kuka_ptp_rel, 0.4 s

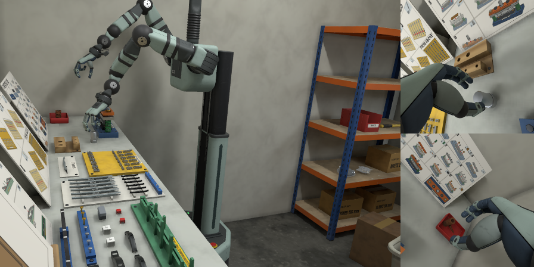R joints 152 9 8 111 11 -3 -6, 550 -201 253, 1 0 -100, 100 2 1, 38, tips 13 14 104, 20 65 106, 5 65 105, -8 34 56. L joints 113 -3 34 93 54 9 38, 550 125 66, 1 -1 -100, -82 -57 0, 39, tips 13 -13 105, 20 -65 105, 5 -65 106, -8 -34 56. Torso joints 800. Base. Camera 734 1629 470, -41 -87 -26, -91 40 8

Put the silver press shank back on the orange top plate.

R: GRIP(38.1)
L: PTP_REL {A1 -4.01, A2 -1.08, A3 -1.62, A4 -2.65, A5 -1.00, A6 1.43, A7 0.01}
L: GRIP(39.5)
